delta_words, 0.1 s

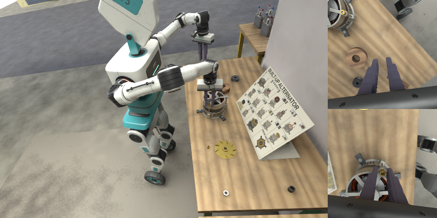R 145 753 739, 0 100 0, -98 0 21, 22. L 157 641 1056, 0 100 0, -78 0 62, 20. Base. Camera 887, -12 71 70, 99 16 0

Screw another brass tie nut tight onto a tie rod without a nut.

R right 0 ccw 26 L right 0 B500500500
